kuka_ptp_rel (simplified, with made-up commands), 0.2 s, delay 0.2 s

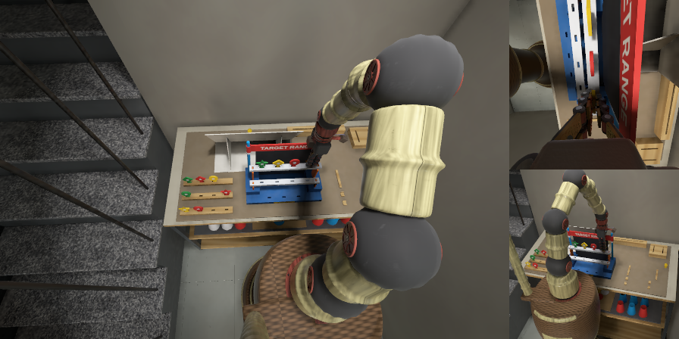R joints 16 11 39 100 1 30 -100, 498 -128 209, 0 0 -100, 99 -10 0, 5. Torso joints 322. Base. Camera 42 181 1036, 48 -7 -88, -14 -99 0

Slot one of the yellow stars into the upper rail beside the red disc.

GRIP(20.1)
